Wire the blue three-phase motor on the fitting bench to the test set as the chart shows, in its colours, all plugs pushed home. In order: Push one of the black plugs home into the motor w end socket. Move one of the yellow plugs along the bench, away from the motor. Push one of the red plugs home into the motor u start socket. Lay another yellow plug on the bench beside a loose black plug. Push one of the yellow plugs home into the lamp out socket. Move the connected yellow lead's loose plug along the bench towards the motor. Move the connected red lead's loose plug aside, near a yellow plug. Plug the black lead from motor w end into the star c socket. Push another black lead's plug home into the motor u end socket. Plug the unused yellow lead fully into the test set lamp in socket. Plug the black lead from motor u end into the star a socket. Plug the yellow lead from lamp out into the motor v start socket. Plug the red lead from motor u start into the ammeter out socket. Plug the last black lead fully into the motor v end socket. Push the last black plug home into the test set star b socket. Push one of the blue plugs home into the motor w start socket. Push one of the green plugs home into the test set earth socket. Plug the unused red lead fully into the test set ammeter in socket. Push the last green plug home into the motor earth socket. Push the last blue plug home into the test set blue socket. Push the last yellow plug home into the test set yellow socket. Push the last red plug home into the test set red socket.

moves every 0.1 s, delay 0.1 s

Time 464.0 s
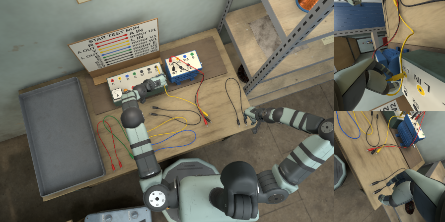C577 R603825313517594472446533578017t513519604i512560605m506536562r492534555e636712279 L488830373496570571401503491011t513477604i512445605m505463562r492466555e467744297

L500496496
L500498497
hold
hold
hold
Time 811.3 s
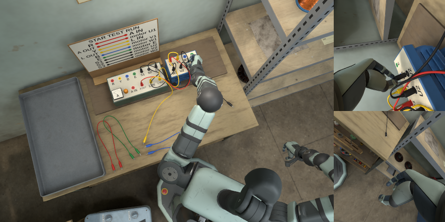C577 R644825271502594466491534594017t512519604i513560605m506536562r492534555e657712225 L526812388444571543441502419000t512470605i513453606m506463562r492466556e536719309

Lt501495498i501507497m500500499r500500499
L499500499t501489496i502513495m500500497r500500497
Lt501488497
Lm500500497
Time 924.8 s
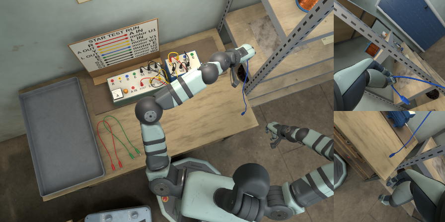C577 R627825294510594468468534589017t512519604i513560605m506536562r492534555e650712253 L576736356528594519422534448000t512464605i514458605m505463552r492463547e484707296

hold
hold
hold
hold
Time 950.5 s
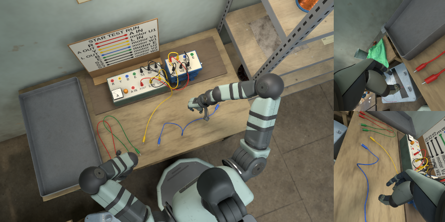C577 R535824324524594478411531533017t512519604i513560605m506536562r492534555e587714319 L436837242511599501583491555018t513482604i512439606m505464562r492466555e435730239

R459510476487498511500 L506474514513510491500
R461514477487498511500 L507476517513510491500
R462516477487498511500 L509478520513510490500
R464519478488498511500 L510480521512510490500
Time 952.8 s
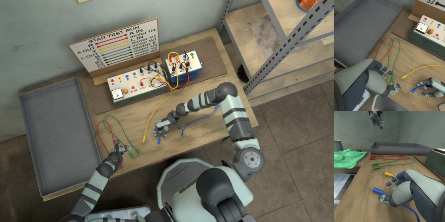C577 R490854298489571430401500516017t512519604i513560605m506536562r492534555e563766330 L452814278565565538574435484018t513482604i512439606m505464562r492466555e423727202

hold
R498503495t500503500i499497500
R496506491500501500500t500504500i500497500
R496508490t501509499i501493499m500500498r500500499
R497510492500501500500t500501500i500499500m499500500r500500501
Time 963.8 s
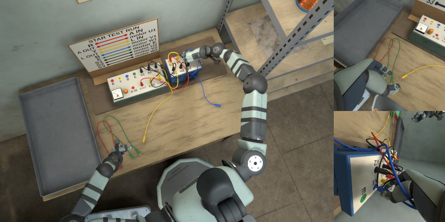C577 R524816399461571558417500445001t513529605i514548606m506538552r491536547e587746331 L452814278565565538574435484018t513482604i512439606m505464562r492466555e423727202

Rt501512496i502488496
R500502500t501514495i502486495
R500502499t502516494i503484493
R500502497t502518493i503482492
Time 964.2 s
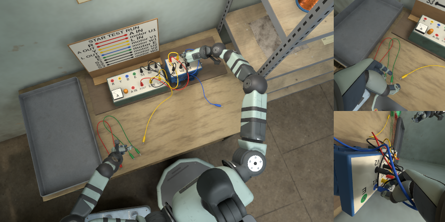C577 R524817399461571559417500445001t512529604i513548606m506538552r491536547e587747331 L452814278565565538574435484018t513482604i512439606m505464562r492466555e423727202

R502502497t503519492i504480491e504502500
R504502497t503520492i501480491
R504500498t503511496i499490496
R503499499500500500500t505506498i501495498m500500501r500500501
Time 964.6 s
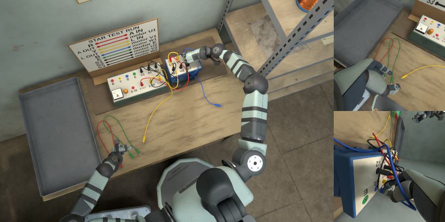C577 R525817398461571558417500445000t509536602i515540603m506538552r491536547e589747331 L452814279565565538574435485018t513482604i512439606m505464562r492466555e423727203

R502499500t504494502i499504502m499499510r501498509
R500499501t504494502i500501501
R498499500
R497499499i500498500
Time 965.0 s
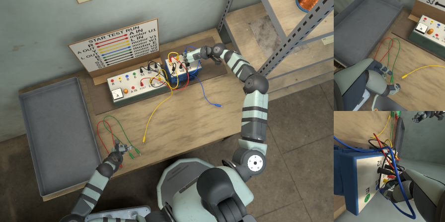C577 R525818399462572558417500445000t511532604i514543605m505536560r492534553e589748331 L452814278565566538574435485018t513482604i512439606m505464562r492466555e423727203

R498499498i500498500
R499499497
Ri500497499
Rt501506499i501496499
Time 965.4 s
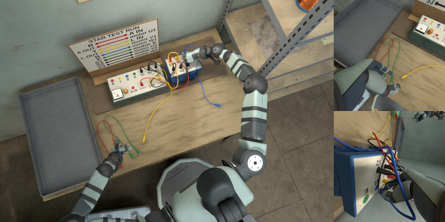C577 R524818399462572558417500445000t513530604i514542605m505537562r492534555e588747331 L452814279565565538574435485018t513482604i512439606m505464562r492466555e423727203

Rt501513496i502489495m500500498r500500498
Rt502520492i503483491m501500497
Rt502521492i503481490r500500497
Rm500500497
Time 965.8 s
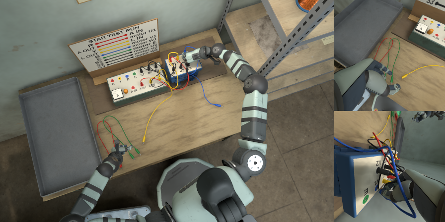C577 R524818399462572558417500445000t512532604i516538604m505537561r492534554e588747331 L452814279565566538574435485018t513482604i512439606m505464562r492466555e423727203

Rm500500497r500500498
Rt505519492r500500498
Rt506519492i503483490m500500497r500500498
Rr500500498
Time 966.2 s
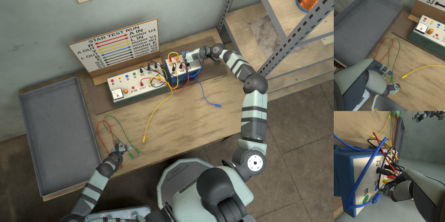C577 R524818399462572558417500445000t508536603i515536603m505537557r492534551e588747331 L452814279565565538574435485018t513482604i512439606m505464562r492466555e423727202

Rt507511495i502491494m500500498r500500498
Rt506510496m500500498r500500498
Ri501493496r500501498
Rm500501498
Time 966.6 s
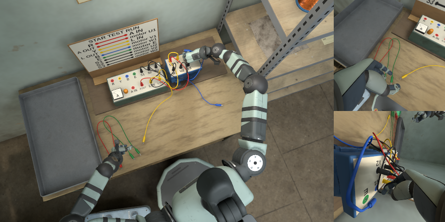C577 R524818399462572558417500445000t508543600i517529599m505537555r492534549e588747331 L452814279565565538574435485018t513482604i512439606m505464562r492466555e423727202

Ri502492495
Rr499501499
hold
hold
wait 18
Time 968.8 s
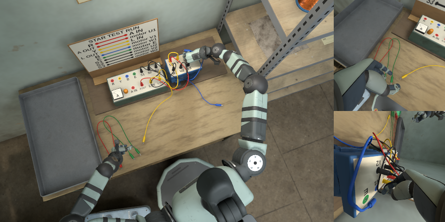C577 R524818399462572558417500445000t508543601i516529600m505538553r491536547e588747331 L452814279565565538574435485018t513482604i512439606m505464562r492466555e423727202

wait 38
R501497498
R501488499t506507497i501496497m500500501r500500501
R502478500499501500500t505495501i498510503m500499504r501499504
R502479499496506503500t504482504i496524506m500501506
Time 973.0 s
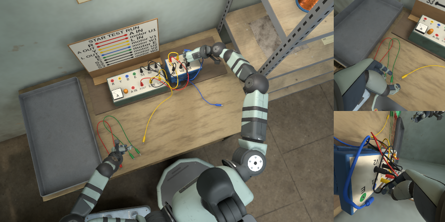C577 R524814399462572558417500445000t508542601i516530600m505538553r491536547e588746331 L452814279565566538574435485018t513482604i512439606m505464562r492466555e423727202

R501485499493511505500t504479504i496526506m500499508r500498506
R501490500491513506500i496526506r500499505
R501493501491514506500i498517503r500499504
R500493500491514507500
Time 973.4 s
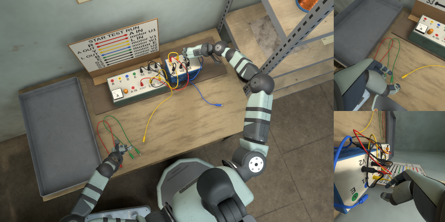C577 R525809400466575556409488460009t511524604i513555605m505537562r492534554e592742330 L452814278565565538574435484018t513482604i512439606m505464562r492466555e423727202

R500493500491514507500t501498500
R501493500490514506500
R502493500490514507500
R502493501491514507500
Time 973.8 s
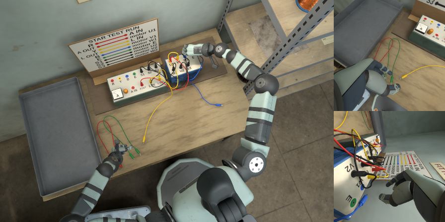C577 R525806400470580552405474483013t513521604i513558606m505537562r492534555e596740329 L452814279565566538574435485018t513482604i512439606m505464562r492466555e423727203

R502494501491514506500
R501494501491514506500
R502494502491514507500
R503494502490514507500
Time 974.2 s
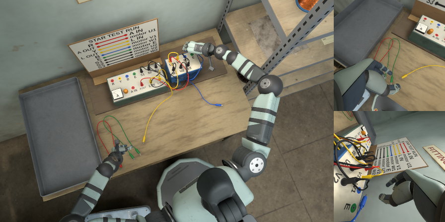C577 R526804401472584546407464508014t513521604i513558606m505537562r492534555e599739328 L452814279565566538574435485018t513482604i512439606m505464562r492466555e423727203

R503495502490514506500
R503495503491514506500
R503497503491514507500
R503498503491515507500e503504500
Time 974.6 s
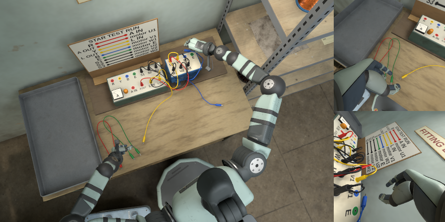C577 R527803403473588540415458533014t513521604i513558606m505537562r492534555e601739327 L452814279565566538574435485018t513482604i512439606m505464562r492466555e423727203

R504500504490515506500
R504501503490514506500
R503501503491514507500
R503502502491514507500
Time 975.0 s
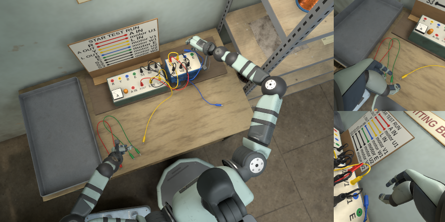C577 R529803405471590532430457557014t513521604i513558606m505537562r492534555e602740327 L452814279565566538574435485018t513482604i512439606m505464562r492466555e423727203

R503503502491514506500
R502504502490514506500
R502504501490514506500
R502503501491515507500
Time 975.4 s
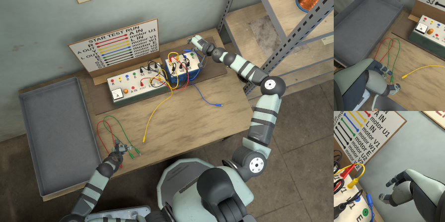C577 R530805406469591525449461577014t513521604i513558606m505537562r492534555e602741327 L452814279565566538574435485018t513482604i512439606m505464562r492466555e423727203

R502504501491514507500
R501504501491514506500
R501504501491514506500
R501504500491514507500
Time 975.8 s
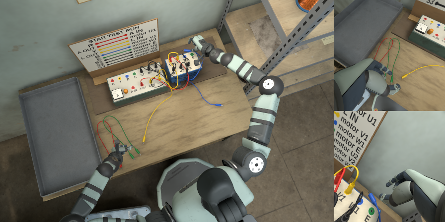C577 R530807407464591520471469590014t513521604i513558606m505537562r492534555e600741328 L452814279565566538574435485018t513482604i512439606m505464562r492466555e423727203

R502505500490514506500
R502504500490514506500
R501505499491514506500
R501505499491515507500
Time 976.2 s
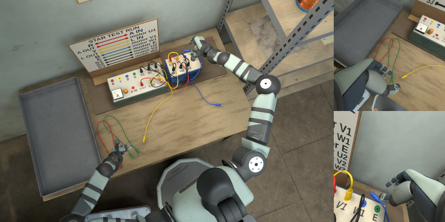C577 R531810407459590515494481598014t513521604i513558606m505537562r492534555e598742329 L452814279565566538574435485018t513482604i512439606m505464562r492466555e423727203

R502504500491514507500
R501504500491513506500
R501505499492511505500
R500506499495508503500
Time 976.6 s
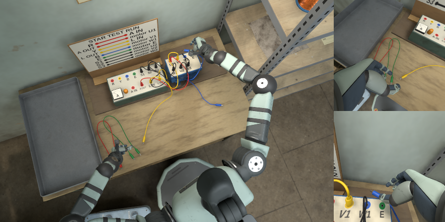C577 R531812408453587512516495599014t513521604i513558606m505537562r492534555e595742329 L452814279565566538574435485018t513482604i512439606m505464562r492466555e423727203

R501508499497505502500
hold
R500500499
R500499498
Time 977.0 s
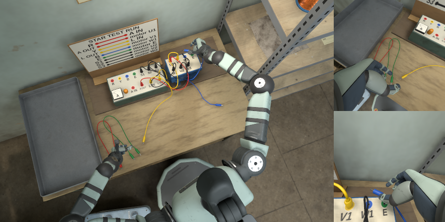C577 R531815408451586511522500598014t513521604i513558606m505537562r492534555e593744330 L452814279565566538574435485018t513482604i512439606m505464562r492466555e423727203

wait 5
R501499499
hold
hold
hold
R499503501496502502500t500502500i500497500
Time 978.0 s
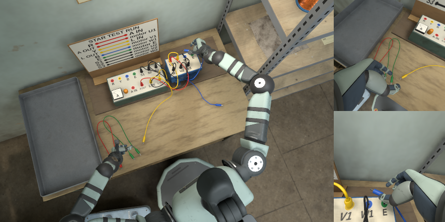C577 R531815408451586511522500598014t513521604i513558606m505537562r492534555e593744330 L452814279565566538574435485018t513482604i512439606m505464562r492466555e423727203

R498507503491503504500t501508498i501492498m500500499r500500499
R497509504489503505500t500503500i500497500m500500501r500501500
R498510504489504505500t499500500i500501500m500500501r500500501
R499510503490504504500t499498501m500500501r500500501
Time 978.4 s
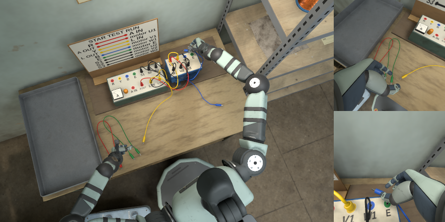C577 R530818409446584502526514596007t513525604i513553605m505536562r492534555e589746331 L452814279565566538574435485018t513482604i512439606m505464562r492466555e423727203

R499509501493503503500
R500508499
R500506498
R501503498500500500500
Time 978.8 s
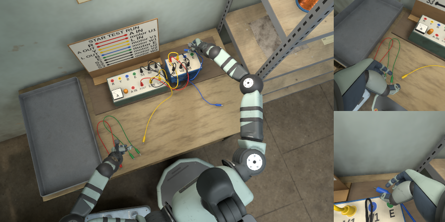C577 R529823410443582497529523593010t512524605i513555605m505536563r492534556e584749332 L452814279565566538574435485018t513482604i512439606m505464562r492466555e423727203

hold
hold
hold
hold
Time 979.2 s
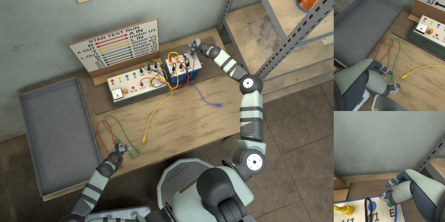C577 R530823410443582497529523593010t513524605i513555605m505536563r492534556e584750332 L452814278565565538574435484018t513482604i512439606m505464562r492466555e423727202

hold
hold
Rt500499500
hold
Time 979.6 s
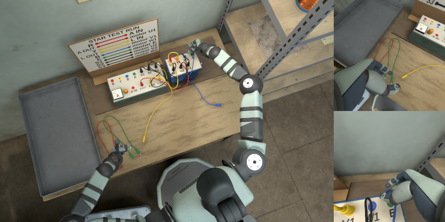C577 R530823410443582497529523593010t513524605i513555605m505536563r492534556e584750332 L452814278565565538574435485018t513482604i512439606m505464562r492466555e423727203

Rt499499500
hold
hold
hold
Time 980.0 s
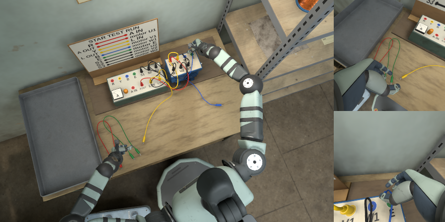C577 R530823410443582497529523593010t513523605i513555605m505536563r492534556e584750332 L452814279565566538574435485018t513482604i512439606m505464562r492466555e423727203

hold
Rt499500500
hold
hold
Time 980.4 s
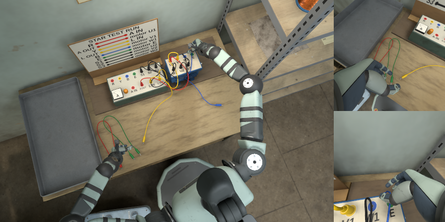C577 R530823410443582497529523593010t513523605i513555605m505536563r492534556e584750332 L452814279565566538574435484018t513482604i512439606m505464562r492466555e423727203

hold
hold
hold
hold
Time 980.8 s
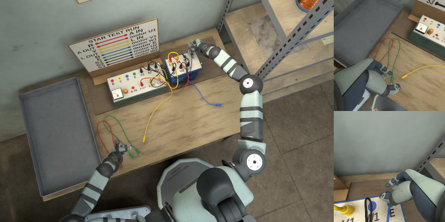C577 R530823410443582497529523593010t513523604i513555605m505536563r492534556e584750332 L452814278565565538574435484018t513482604i512439606m505464562r492466555e423727203

hold
R500488498t499496500i500503500
R500476497500499500500t498494499i499505500
R501467495501493497500t500495500e504486498
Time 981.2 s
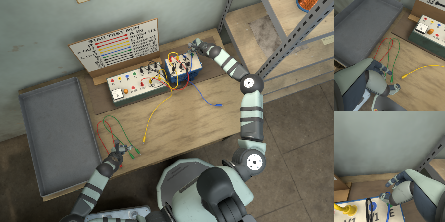C577 R529820410443582497528523593012t512522605i513557605m505536563r492534556e584749332 L452814279565566538574435485018t513482604i512439606m505464562r492466555e423727202

R502464491502486495500
R502467484502484494500t501500500
R504472476501483493500
R504478470501483494500
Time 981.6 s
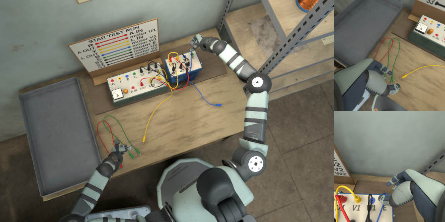C577 R530806405451586488511520597018t512518604i512560605m505536563r492534556e589741330 L452814278565565538574435484018t513482604i512439606m505464562r492466555e423727203

R505484467501483494500
R506490465501483494500
R506494463502483494500
R505497462502483493500
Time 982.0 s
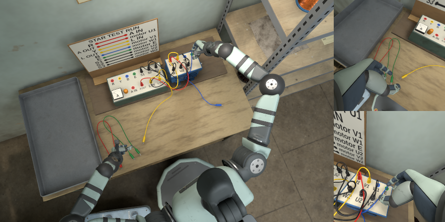C577 R533800390463591479487518598017t512519604i512560605m505536563r492534556e598734326 L452814278565565538574435484018t513482604i512439606m505464562r492466555e423727203

R505498463501483493500
R505500463501483494500
R505503462501483494500
R505504463501483493500
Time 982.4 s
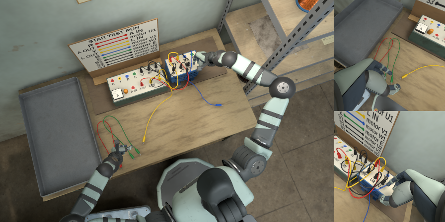C577 R535800374479594474464518592017t512519604i512560605m505536563r492534556e606731323 L452814279565565538574435485018t513482604i512439606m505464562r492466555e423727203

R505505464501483493500
R505507463501483494500e508504497
R505509463501483494500
R505510464501483494500
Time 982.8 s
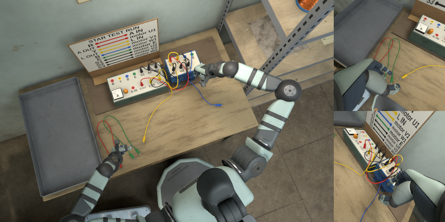C577 R538803358495596472444520580017t512519604i512560605m505536563r492534556e612731320 L452814278565565538574435485018t513482604i512439606m505464562r492466555e423727203

R505511465502483494500
R504514465502483493500
R504516465501483493500
R504519467501483494500
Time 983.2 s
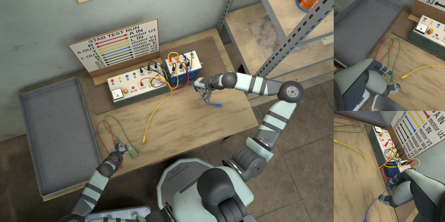C577 R540809343512596476427525564017t512519604i512560605m505536563r492534556e614732319 L452814278565566538574435484018t513482604i512439606m505464562r492466555e423727203

R504521469501483494500
R504522475501485494500
R502522481501487495500
R501520487501490496500
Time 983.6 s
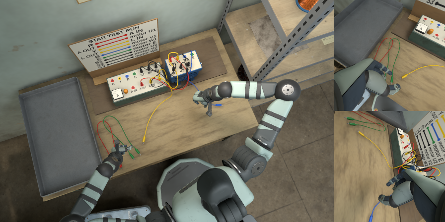C577 R542819331526595482416531545017t512519604i512560605m505536563r492534556e611732321 L452814278565566538574435485018t513482604i512439606m505464562r492466555e423727203

R501516493501494498500
R501508497500497499500
hold
hold
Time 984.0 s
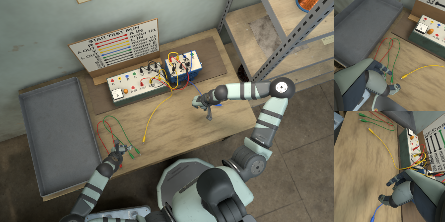C577 R542824329530594485414534538017t512519604i512560605m505536563r492534556e607733323 L452814279565566538574435485018t513482604i512439606m505464562r492466555e423727203

hold
R500500499 B500500497
B500500487
B500500472
B500500458
